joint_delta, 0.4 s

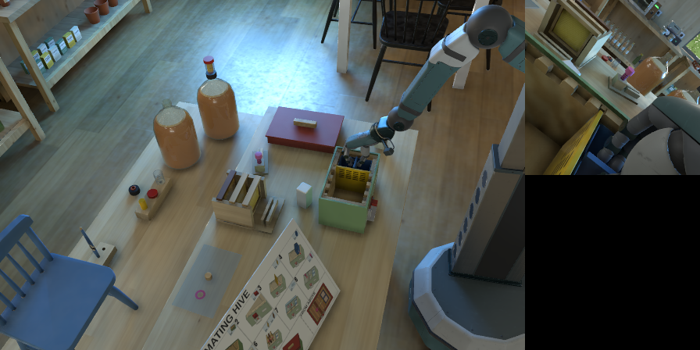R joints 97 54 105 -18 3, 11 -575 924, 3 -3 -100, -15 -99 3, 12, tips 15 33 125, 22 60 126, 5 60 125. Torso joints 796. Base. Camera 1106 -533 2065, -64 -22 -74, -23 97 -8

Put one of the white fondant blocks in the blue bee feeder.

R500494503503500503t500499500i500502500m499501500 B500500500
